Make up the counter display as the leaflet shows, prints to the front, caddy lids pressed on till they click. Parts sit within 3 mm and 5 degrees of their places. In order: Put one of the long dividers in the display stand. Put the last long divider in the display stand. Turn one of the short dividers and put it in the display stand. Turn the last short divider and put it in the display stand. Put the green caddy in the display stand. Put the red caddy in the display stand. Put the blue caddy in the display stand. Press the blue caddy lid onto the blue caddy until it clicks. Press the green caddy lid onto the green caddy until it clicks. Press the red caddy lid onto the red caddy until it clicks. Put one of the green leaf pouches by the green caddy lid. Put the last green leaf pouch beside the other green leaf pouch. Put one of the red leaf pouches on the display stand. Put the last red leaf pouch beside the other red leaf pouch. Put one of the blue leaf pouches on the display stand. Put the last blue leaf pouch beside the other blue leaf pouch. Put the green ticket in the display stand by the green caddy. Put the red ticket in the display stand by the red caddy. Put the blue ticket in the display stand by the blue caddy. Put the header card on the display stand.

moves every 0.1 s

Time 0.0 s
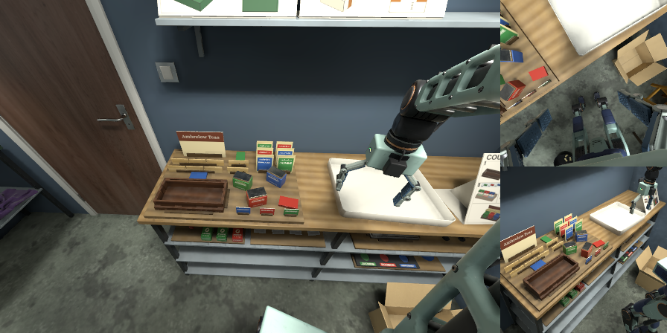C544 R580610333500600500593500463138e545505261 E521544

hold
R500497500
R500491500e500491500
R500482500e500482500
R500477500e500478499
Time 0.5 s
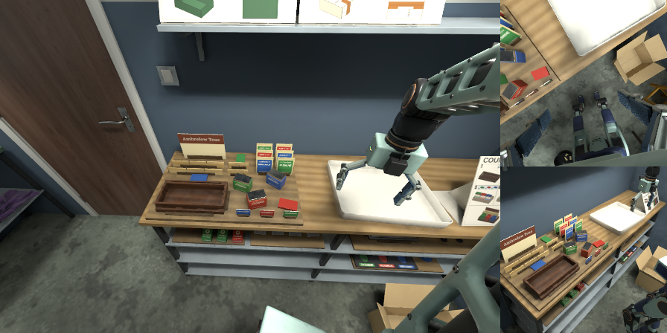C544 R580610333500600501593500463138e545506261 E521544

R500476500e500479499
R500477500e500479499
R500480500e500479500
R500486500e500480503
hold
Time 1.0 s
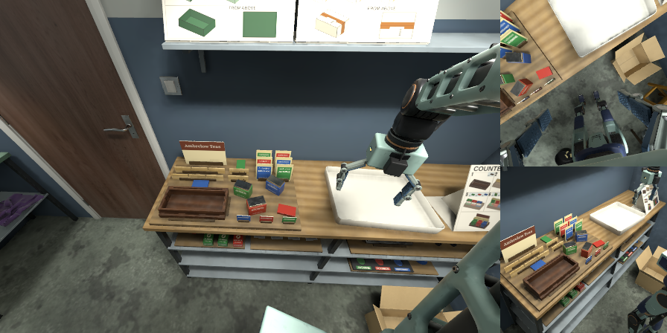C544 R580610333500600501593500463138e545505261 E521544

hold
hold
hold
hold
hold
B502503502
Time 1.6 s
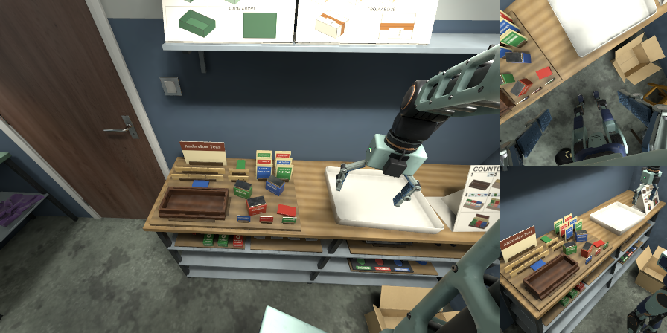C544 R580610333500600500593500463138e545505261 E521544

B504507505
B507512509
B509517512
B511521515
B514525518
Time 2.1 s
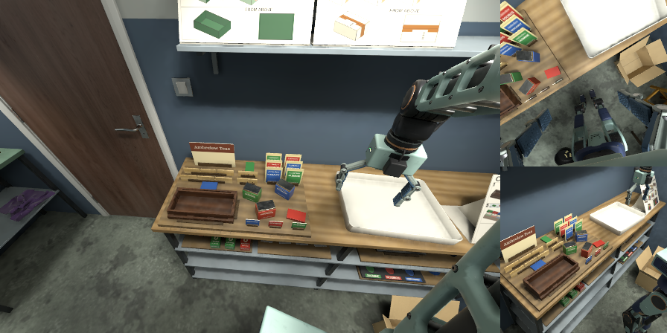C544 R580610333500600501593500463138e546505260 E521544

B516528520
B517531522
B518533524
B519536526
B520537527
